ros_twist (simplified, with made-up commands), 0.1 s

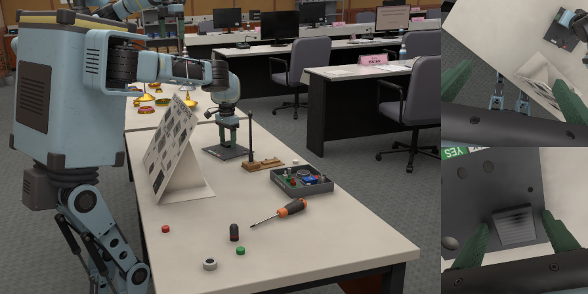R 572 -117 24, 0 0 -100, 20 98 0, 71. L 481 90 464, 0 0 -100, 0 -100 0, 110. Base. Camera -655 -1349 608, 65 68 -33, 71 -70 -4

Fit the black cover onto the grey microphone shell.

right_twist: {linear: {x: 0.000, y: 0.000, z: 0.000}, angular: {x: 0.00, y: 0.00, z: 0.00}}
right_gripper: {position: 0.035}
left_twist: {linear: {x: 0.000, y: 0.000, z: 0.000}, angular: {x: 0.00, y: 0.00, z: 0.00}}
left_gripper: {position: 0.110}
cmd_vel: {linear: {x: 0.000, y: 0.000}, angular: {z: 0.00}}
